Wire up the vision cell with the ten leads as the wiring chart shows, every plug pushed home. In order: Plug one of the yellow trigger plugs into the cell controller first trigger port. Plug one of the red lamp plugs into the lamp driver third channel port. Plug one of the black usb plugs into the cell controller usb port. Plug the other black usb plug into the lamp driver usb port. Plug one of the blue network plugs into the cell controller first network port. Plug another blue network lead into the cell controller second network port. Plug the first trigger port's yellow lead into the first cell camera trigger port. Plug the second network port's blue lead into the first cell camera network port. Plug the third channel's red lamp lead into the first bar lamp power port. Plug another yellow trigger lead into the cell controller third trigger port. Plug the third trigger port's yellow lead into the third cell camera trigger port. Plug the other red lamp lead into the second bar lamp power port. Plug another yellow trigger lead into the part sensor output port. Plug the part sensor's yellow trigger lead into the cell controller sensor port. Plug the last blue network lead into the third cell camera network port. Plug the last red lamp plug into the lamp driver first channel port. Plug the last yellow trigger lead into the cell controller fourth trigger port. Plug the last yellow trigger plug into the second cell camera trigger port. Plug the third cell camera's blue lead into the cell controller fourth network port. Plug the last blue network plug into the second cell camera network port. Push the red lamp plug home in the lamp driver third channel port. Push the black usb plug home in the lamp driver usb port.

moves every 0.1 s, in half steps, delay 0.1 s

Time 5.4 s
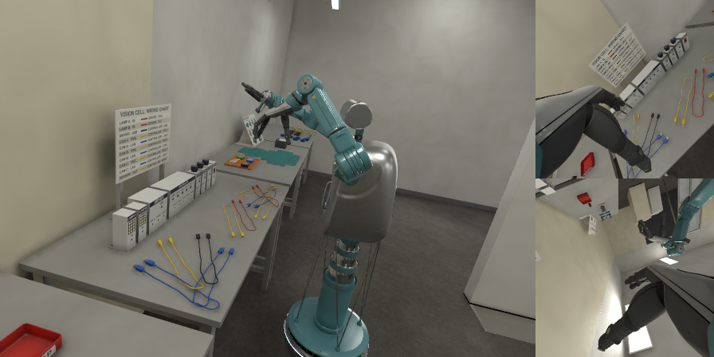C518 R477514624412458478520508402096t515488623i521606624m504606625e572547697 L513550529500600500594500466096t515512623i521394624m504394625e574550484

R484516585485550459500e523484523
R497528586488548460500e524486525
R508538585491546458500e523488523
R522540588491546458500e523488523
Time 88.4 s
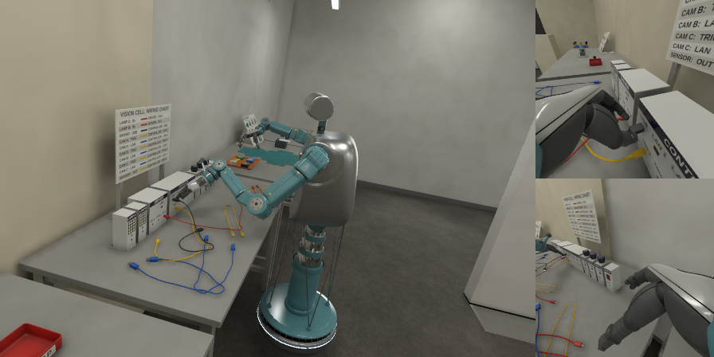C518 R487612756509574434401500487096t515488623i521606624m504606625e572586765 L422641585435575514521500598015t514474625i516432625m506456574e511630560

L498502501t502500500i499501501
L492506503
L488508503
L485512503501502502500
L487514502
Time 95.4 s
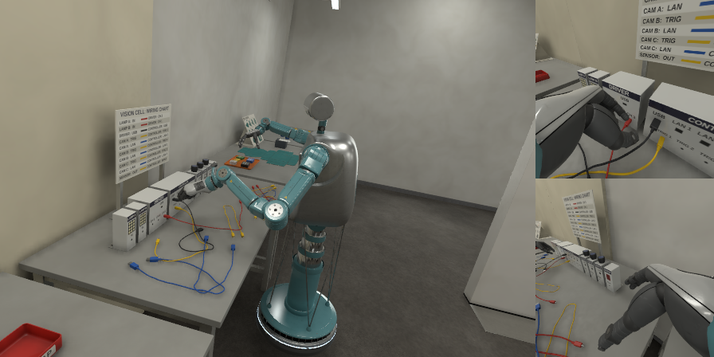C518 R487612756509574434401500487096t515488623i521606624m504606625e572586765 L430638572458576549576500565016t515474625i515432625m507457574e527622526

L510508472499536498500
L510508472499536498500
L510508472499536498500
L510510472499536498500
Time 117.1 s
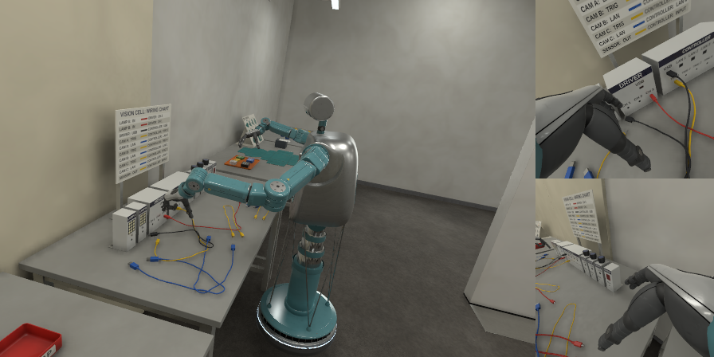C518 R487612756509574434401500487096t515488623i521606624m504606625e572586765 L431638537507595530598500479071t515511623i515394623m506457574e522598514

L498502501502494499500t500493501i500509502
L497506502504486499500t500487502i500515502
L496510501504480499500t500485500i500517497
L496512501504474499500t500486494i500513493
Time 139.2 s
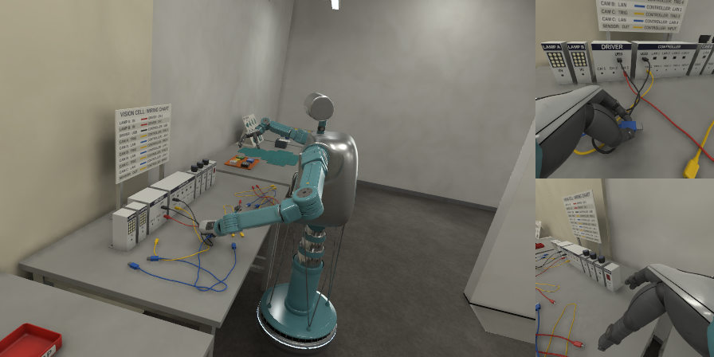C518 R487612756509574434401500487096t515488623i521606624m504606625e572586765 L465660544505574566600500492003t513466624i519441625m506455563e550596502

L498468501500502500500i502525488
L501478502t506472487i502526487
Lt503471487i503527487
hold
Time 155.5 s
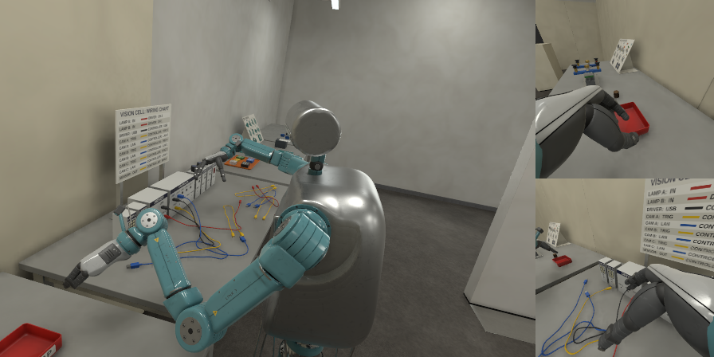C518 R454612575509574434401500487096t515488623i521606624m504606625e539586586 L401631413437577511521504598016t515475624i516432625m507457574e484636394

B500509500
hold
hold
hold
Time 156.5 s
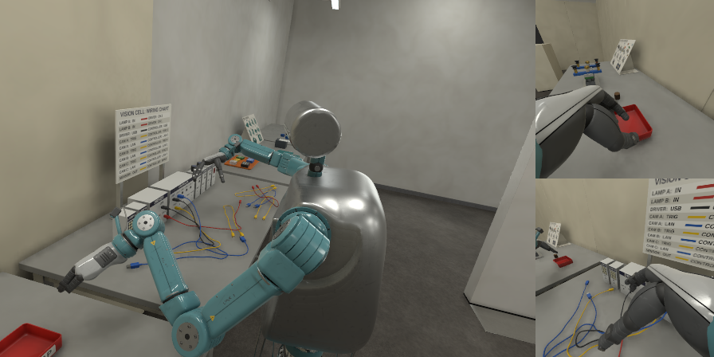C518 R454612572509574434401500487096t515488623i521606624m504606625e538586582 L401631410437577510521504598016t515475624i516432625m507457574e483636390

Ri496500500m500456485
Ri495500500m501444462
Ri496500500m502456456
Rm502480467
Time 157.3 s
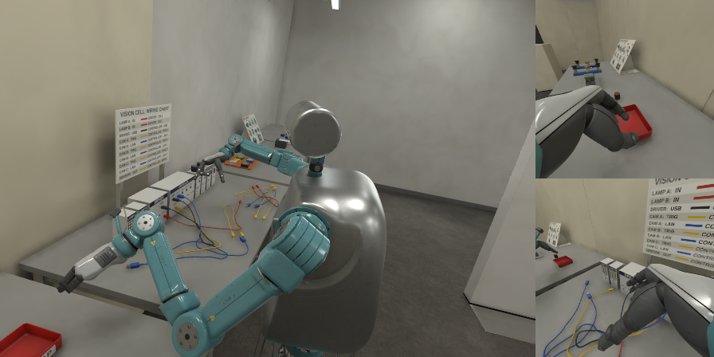C518 R454612572509574434401500487072t515488623i516605624m506544578e538586582 L401631410437577510521504598016t515475624i516432625m507457574e483636390

R492516477500506500500t500511501i500484501 L502496492500510500500
R486526461500512500500t500512501i500486500 L503494486500518500500
R483536449500516500500t500513500i500488500 L504492481500526500500
R478544438500520500500t500513500i500487500 L505490478503530501500
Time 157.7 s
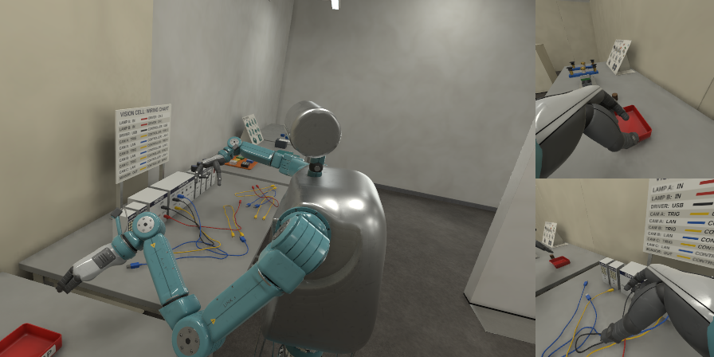C518 R452615568506574433400500491055t515497624i516590625m506544574e540587582 L401631409438577515528504596016t515475624i516432625m507457574e484637387

R474550431500522500500t500513500i500487500 L505488475503534501500
R473552427500522500500t500513500i500488500 L505486475501536502500
R472554425500522500500t500511500i500489500 L507486474500536500500
R472552425499524503500t500510500i500496500 L507488474500536500500e519490435
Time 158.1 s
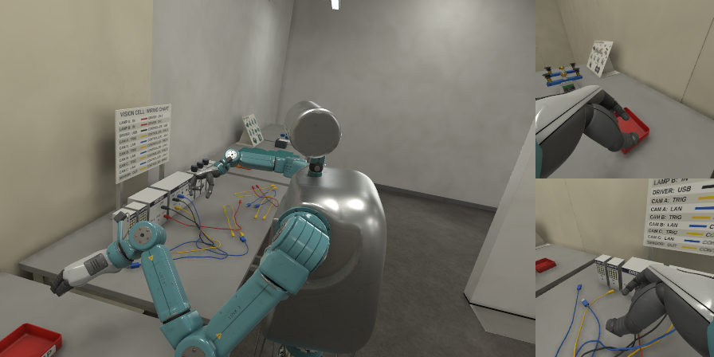C518 R446625554497575433400501506033t515512624i516576625m506544574e544590583 L402628405443576530551504586016t515475624i516432625m507457574e488638376

R472552425499524503500t500509500i500496500 L504488473502538499500
R471552423500524500500t500502500i500496500 L504486473503538501500
R471554423500524500500t501512497i502483496m500500498 L502486474503536501500
R472554425500522500500t500502500i500499500m500500501 L503488476502536499500
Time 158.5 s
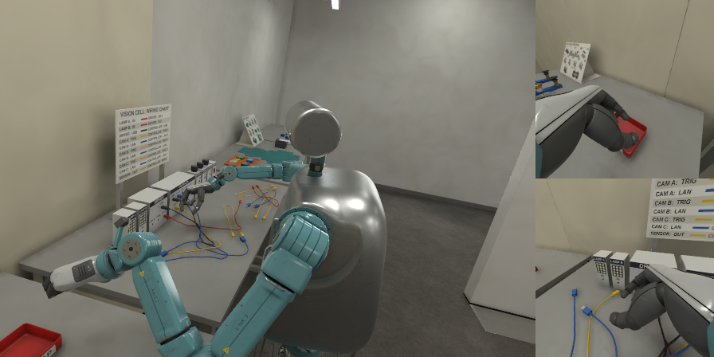C518 R440637537485575435403501523019t515522624i516569625m506544574e541593581 L404625400454576545572503569016t515475624i516432625m507457574e492635363

R474558428500522500500t500509498i500494498m500500499 L503488476502536499500
R477556439501522502500t501515496i501490496m500500497 L505486475501536502500
R479552454501520502500t500498501i499505501m500500501 L505488475500536500500
R485542469500514500500m500500502 L503488476502536499500
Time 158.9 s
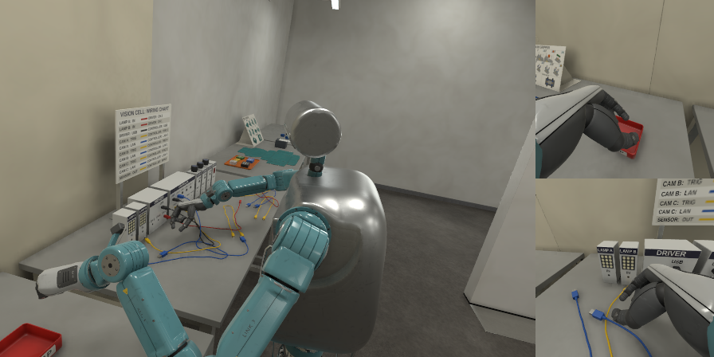C518 R434649522475575438407500538005t516532622i516559623m506544573e534604576 L405623395467576556588503548016t515475624i516432625m507457574e495631352

R491532482500506500500m500500502 L502488477502536499500
R496520491t499495501m500500501 L503486476502536499500
R498508497 L503486476502536499500
L503486476502538499500
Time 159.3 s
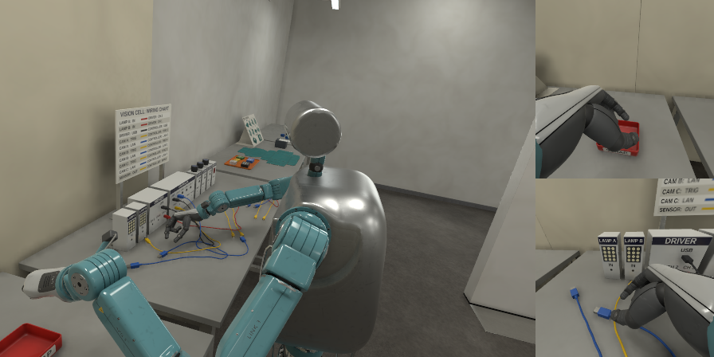C518 R432656517471574440410500543015t515526624i515568625m506544574e531611571 L407620390484576563597502523016t515475624i516432625m507457574e496625345

L502486477502538499500
L502488477502536499500
L503488479502536499500
L503486479500536500500
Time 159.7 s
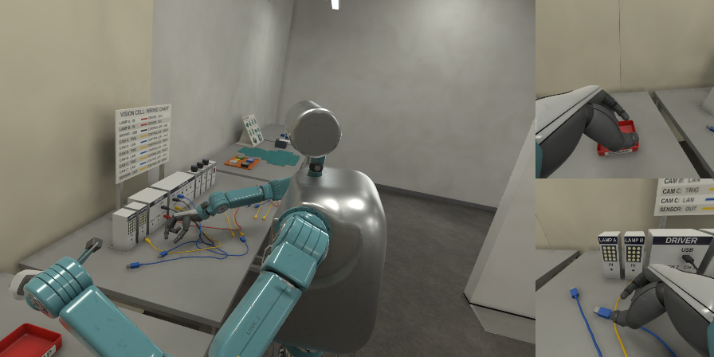C518 R432656517471574440410500543016t515525624i515568625m506544575e531612571 L408617385502575566600501495016t515475624i516432625m507457574e492619341

L503486479500536500500
L503488479499536498500
L503488479501536497500
L504488481502534499500
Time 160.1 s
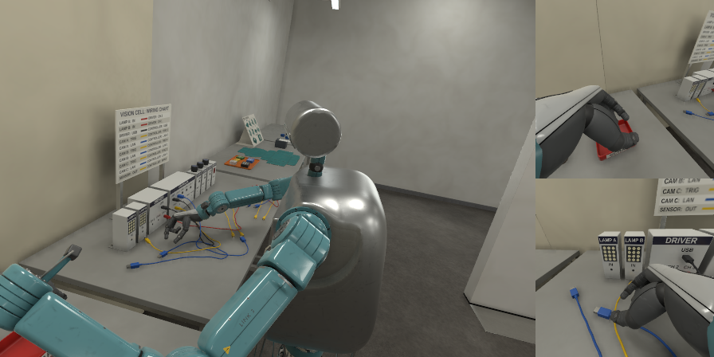C518 R432656517471575440410500543016t515525624i515568625m506544575e531612571 L409614381520575563595501469016t515475624i516432625m507457574e486613342

L503490483500528500500
L502492489500520500500
L502494492499514498500
L501496494499510498500
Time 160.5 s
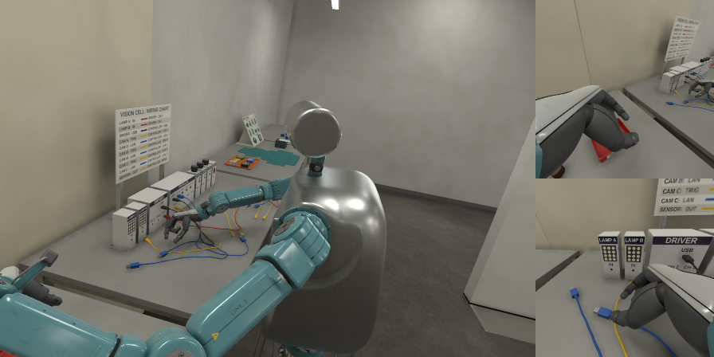C518 R432656517471575440410500543016t515525624i515568625m506544575e531612571 L411612377533574558587501450016t515475624i516432625m507457574e479607344

hold
hold
R501502497e497496502
R494506487
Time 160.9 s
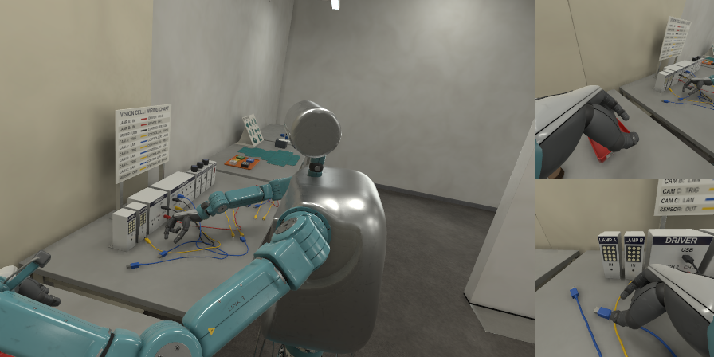C518 R432656517471574440410500543016t515525624i515568625m506544575e531612571 L411612376536574557584500446016t515475624i516432625m507457574e477605344

R489510476
R485520467500498500500
R487530466
R491536475500498500500
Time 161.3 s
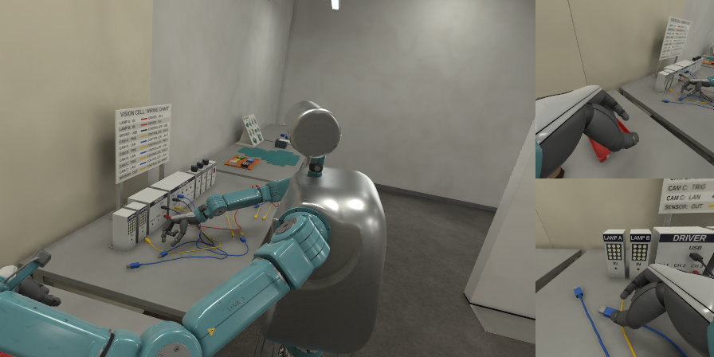C518 R430658513472574439410500543016t515525624i515568625m506544575e528614569 L411612376536574557584500446016t515475624i516432625m507457574e477605344

R494534487
R497528495
R499520498
R500510500
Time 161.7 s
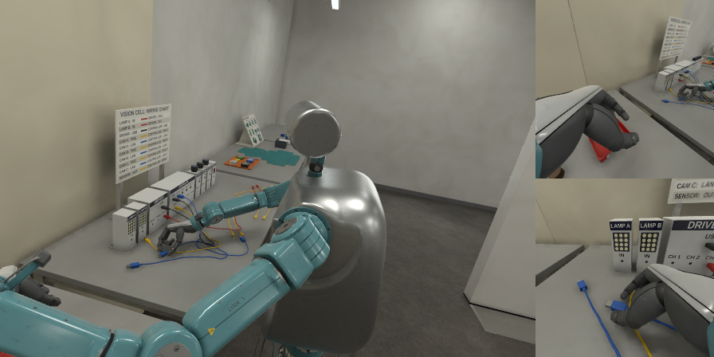C518 R428665509472574439409500542016t515525624i515568625m506544575e526618565 L411611376536574557584500446016t515475624i516432625m507457574e477605344

hold
Rt500503500i500498500
Rt500505500i500496500
Rt500505500
Rt500505500i500496500
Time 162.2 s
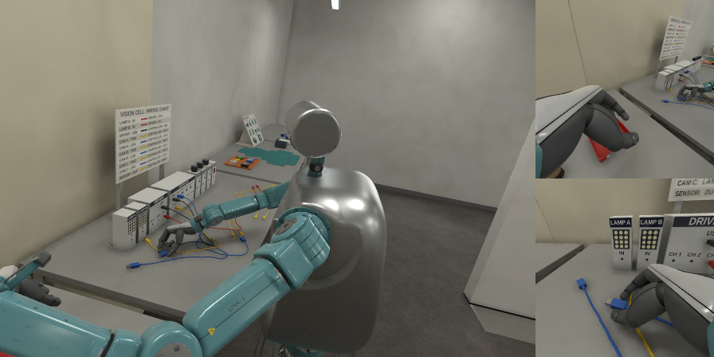C518 R428666509472574439409500542012t516528624i516566625m506544575e526619564 L411612376536574557584500446016t515475624i516432625m507457574e477605344

Rt500504499i500497499m500500499
Rt500512497i501489497m500500497
Rt501520493i503481493
Rt501512497i502488497m500500497
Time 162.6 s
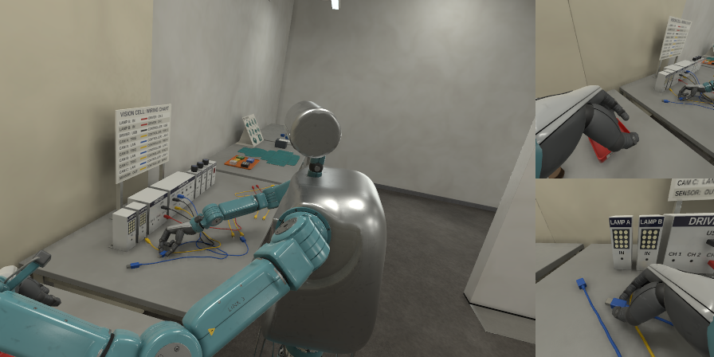C518 R428667509472574439409500542004t516533624i516561624m506544573e526619564 L411612376536574557584500446016t515475624i516432625m507457574e477605344

Rt500509497i501491497m500500497
Rt501516495i502485495m500500497
Rt502518493i503482493m500500497
Rt502520493i504481493m500500497
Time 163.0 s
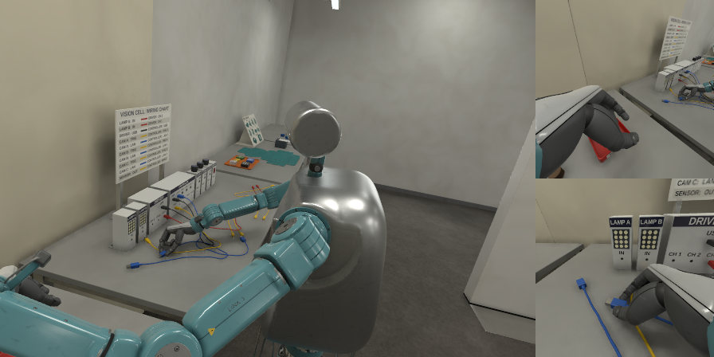C518 R428666509472574439409500542003t516534624i516560625m506544569e526619564 L411612376536574557584500446016t515475624i516432625m507457574e477605344

R500498500t502521492i504480492m500500497
R500494500i503479492m500500497
R500488500t502521492i501479491m500500497
R500480500t503522491i501478490m500500497
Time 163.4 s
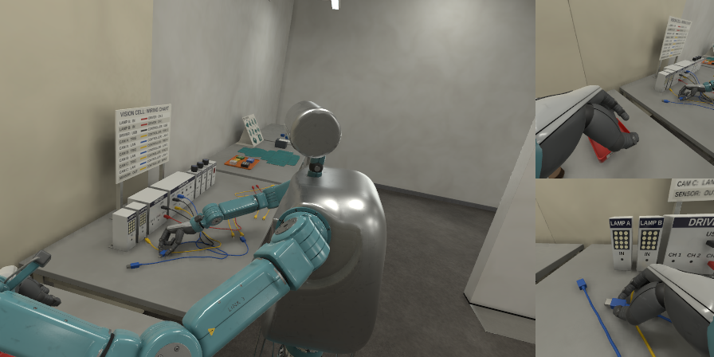C518 R428666509472574439409500542003t515534624i518560625m507544566e526619564 L411612376536574557584500446016t515475624i516432625m507457574e477605344

R500470500t504523491m500501498
R500462500t504524490i504477490m500501498
R500458500
R500464500t503525489i503476489e496480512
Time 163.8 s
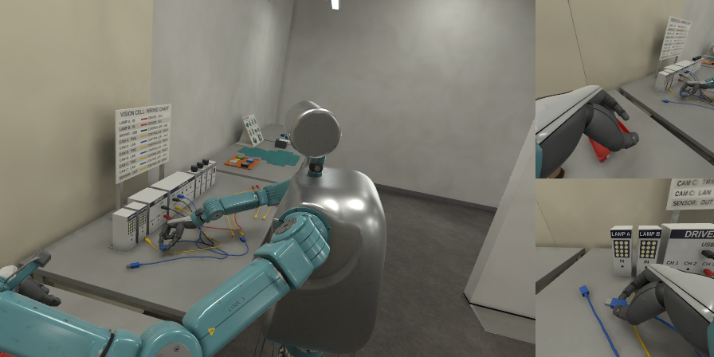C518 R428659509472574439409500542003t516535624i521560625m507545563e526617566 L411612376536574557584500446016t515475624i516432625m507457574e477605344

R500472500t505525490i497475488e497482509
R500484500t508524490i496474487
R500494500t510525489
Rt510527488
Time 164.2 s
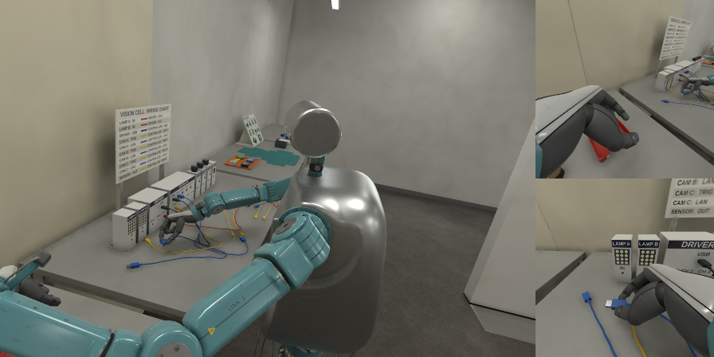C518 R428654509472574439409500542003t514535623i517560625m507545563e525613568 L411611376536574557584500446016t515475624i516432625m507457574e477605344

Rt508528487
Rt506529487i504472487
Ri504472486
Rt503529486
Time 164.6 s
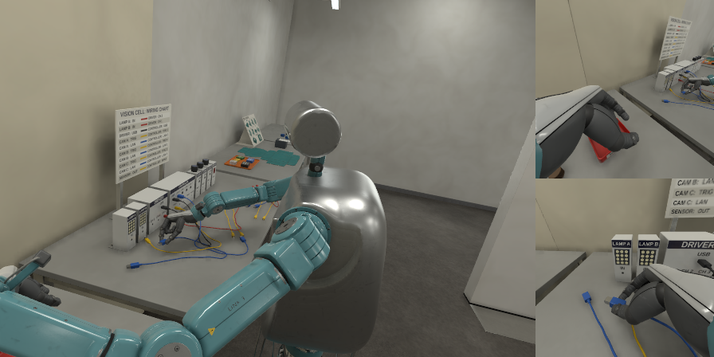C518 R428654509472574439409500542003t519535624i516560625m507545563e525613568 L411612376536574557584500446016t515475624i516432625m507457574e477605344

Rt501530486i506471486
Ri506470485
R502498503500502500500t500530485
R505492516500508500500t500531485i506469484
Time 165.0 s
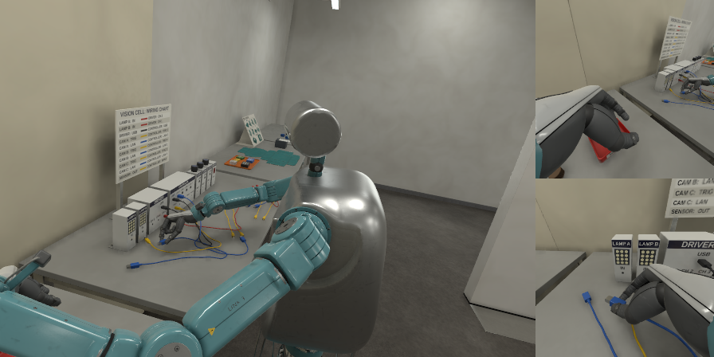C518 R428654509472574439409500542002t521535623i516560625m507545562e525613568 L411612376536574557584500446016t515475624i516432625m507457574e477605344

R513484530500514500500
R521474543500520500500
R525470553499526498500
R529464562499532498500
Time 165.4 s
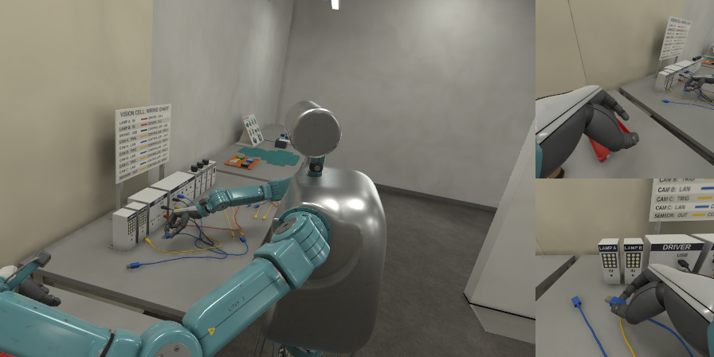C518 R431650516465574443415500553002t520535623i516560625m507545562e530613570 L411612376536574557584500446016t515475624i516432625m507457574e477605344

R532460570499534498500
R532460575499536498500t499530485e538466528
R532462575499536498500
R529466577499536498500
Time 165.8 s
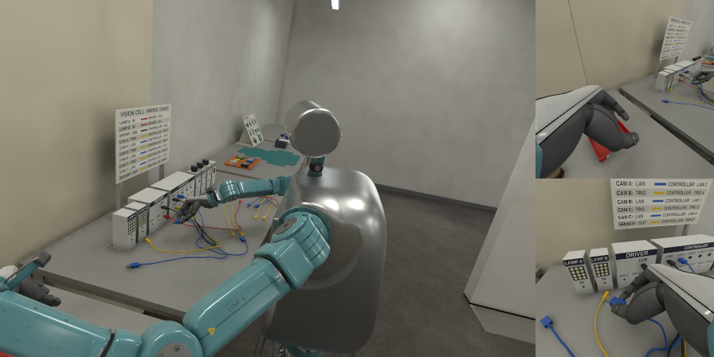C518 R438642532453574453431502572002t520535623i516560625m507545562e538608576 L411612376536574557584500446016t515475624i516432625m507457574e477605344

R528472580499536498500
R526478583499536498500
R522484584498536497500
R518492586498536497500
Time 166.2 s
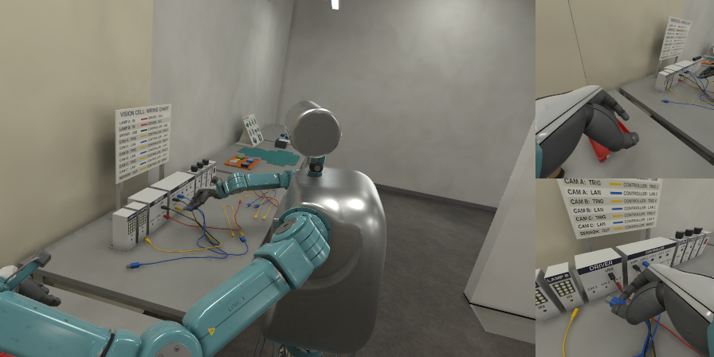C518 R443636550442574466453504588002t519535623i516560625m507545562e546601580 L411611376536574557584500446016t515475624i516432625m507457574e477605344

R517494587499536498500
R517496587499536498500t499530486i506468483
R517498587499536498500e509482506
R511498586499536498500e501484504
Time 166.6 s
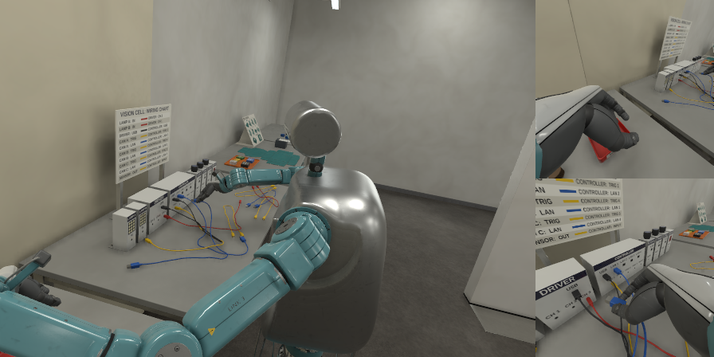C518 R446635569437575481478506597002t519535623i516560625m507545562e550597581 L411612376536574557584500446016t515475624i516432625m507457574e477605344

R505500588499536498500
R492502586499536498500
R478506584500536500500
R462510577500536500500
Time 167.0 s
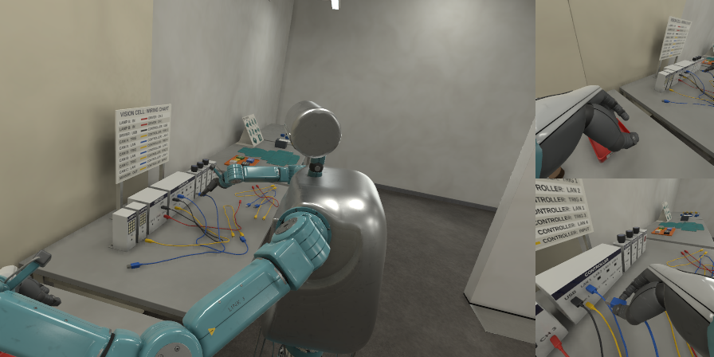C518 R446635588434575497504507600002t517535624i516560625m507545562e549596582 L411611376536574557584500446016t515475624i516432625m507457574e477605344

R452516570497536499500
R445522555498534501500
R445528541500530500500
R453530526502522499500
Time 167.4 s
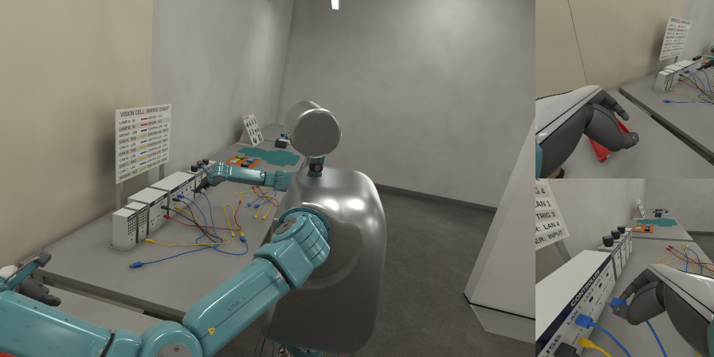C518 R436639603436575512529509595002t516535624i516560625m507545562e535604576 L411612376536574556584500446016t515475624i516432625m507457574e477605344

R462528515500514500500
R471524507501508502500 L500500500
R481518503
hold
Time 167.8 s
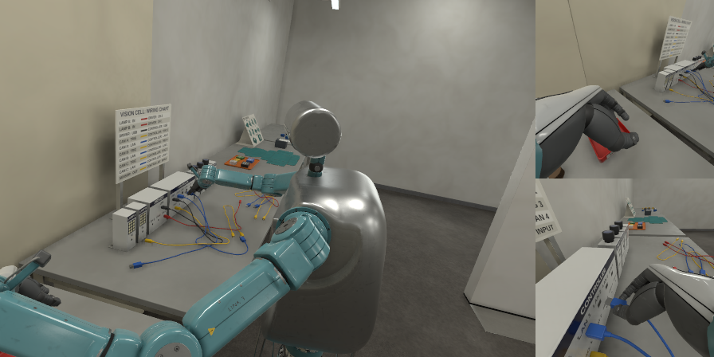C518 R429645606437576518538509592002t516535624i516560625m507545562e523608570 L411612376536574557584500446016t515475624i516432625m507457574e477605344

R497502499
hold
hold
hold
hold
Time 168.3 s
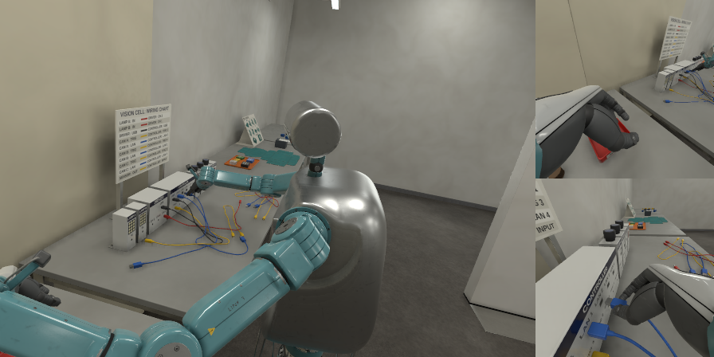C518 R428645606437575519538509592002t516535624i516560625m507545562e521608569 L411612376536574557584500446016t515475624i516432625m507457574e477605344

hold
R500500500502496499500
R498500501506492498500
R498500501508490497500
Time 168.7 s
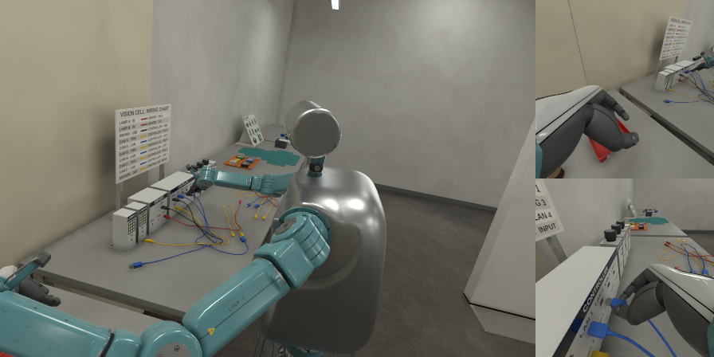C518 R428645606437575518536508593002t516535624i516560625m507545562e522608569 L411612376536574557584500446016t515475624i516432625m507457574e477605344

R497500499509488496500
R497500499509486496500
R498500501509488496500
R498500501508490497500
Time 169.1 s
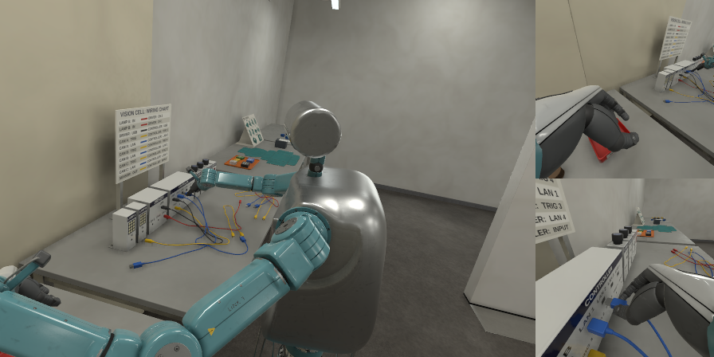C518 R427645606437576518528500596002t516535624i516560625m507545562e523608570 L411612376536574557584500446016t515475624i516432625m507457574e477605344

R498500501504494499500e504494507
hold
hold
hold
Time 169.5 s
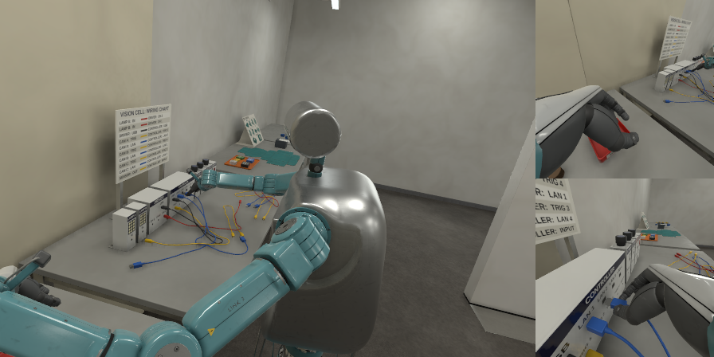C518 R427645606437576518524497597002t516535624i516560625m507545562e524608571 L411612376536574557584500446016t515475624i516432625m507457574e477605344

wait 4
R498500501
R496500501498502501500
R494500502
R492500503
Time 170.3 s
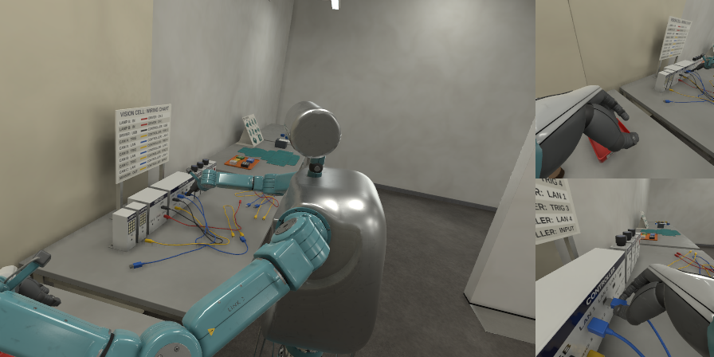C518 R427645606437576518525498597002t515535624i516560625m507545562e524608570 L411612376536574557584500446016t515475624i516432625m507457574e477605344

R492500503
R493500500
hold
hold
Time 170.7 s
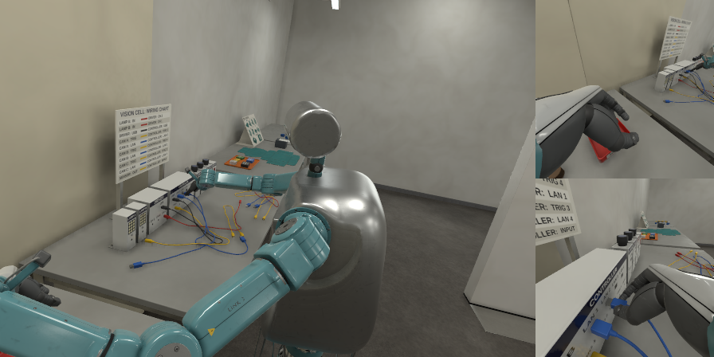C518 R425645607437576518525498597002t515535623i516560625m507545562e522608570 L411612376536574557584500446016t515475624i516432625m507457574e477605344

hold
Rt504530486
hold
R498500501
R494500502
R490500499
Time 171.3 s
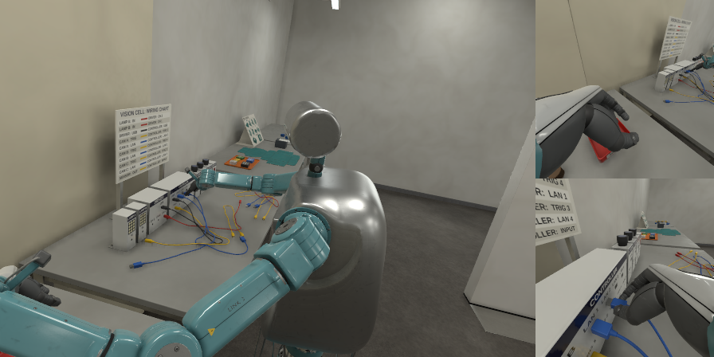C518 R425645607437576518525498597002t515535623i516560625m507545562e522608570 L411612376536574557584500446016t515475624i516432625m507457574e477605344

R490500499
R488500500
R487500499
R484500498t506530486
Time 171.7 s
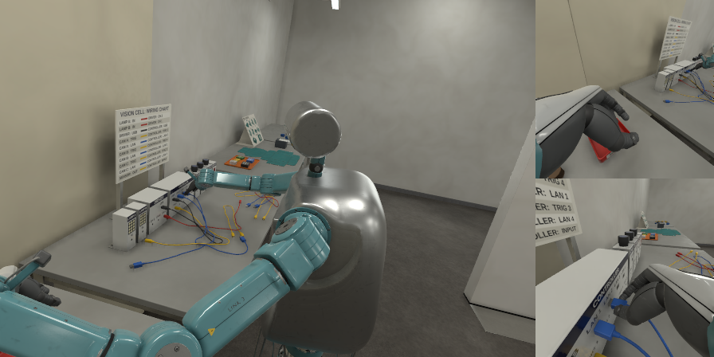C518 R424645607437576518525498597002t514535623i516560625m507545562e521608569 L411612376536574557584500446016t515475624i516432625m507457574e477605344

R483502497
R482502498
R480500499
R482500498
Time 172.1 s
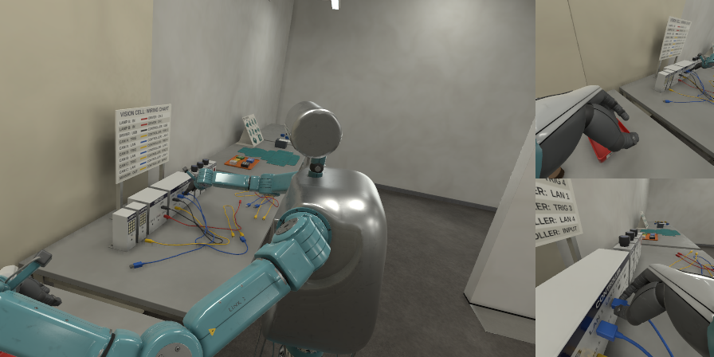C518 R423645607437576518526498597002t514535623i516560625m507545562e519608568 L411611376536574557584500446016t515475624i516432625m507457574e477605344

R484500498
R484502498499498503500
hold
hold
R494500499
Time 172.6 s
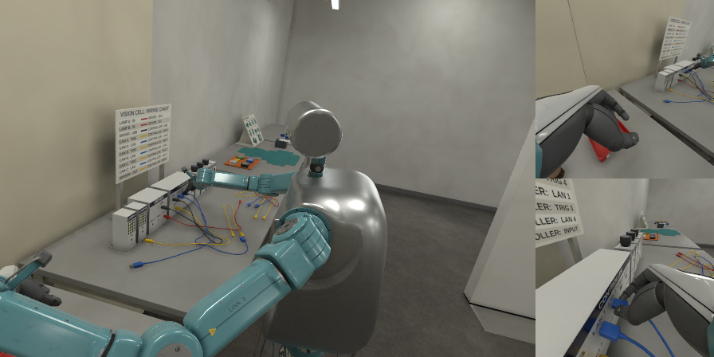C518 R422645607437576518526498597002t514535623i516560625m507545562e518608567 L411611376536574557584500446016t515475624i516432625m507457574e477605344

R502500499t506523491i505475489
R502500499t502508497i502491497
Rt499500500i500501500
Rt499499500i500501500
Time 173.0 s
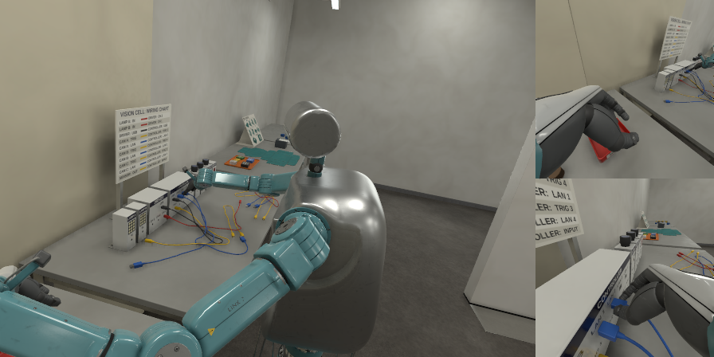C518 R423645607437575518525498597003t515534624i516560625m507545562e519608568 L411612376536574557584500446016t515475624i516432625m507457574e477605344

Rt499498500i500501500
Rt500498500i500501500
Rt500493500i500505500m500500502
Ri500507500
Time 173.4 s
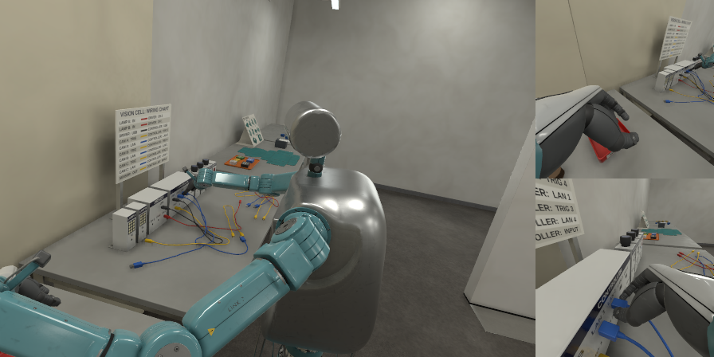C518 R423645607437575518525498597007t514532624i516564625m507545563e519608568 L411612376536574557584500446016t515475624i516432625m507457574e477605344

Rt501494500m500499507
Ri500501500m500500506
R503500501m500500506
R507492500m500500505
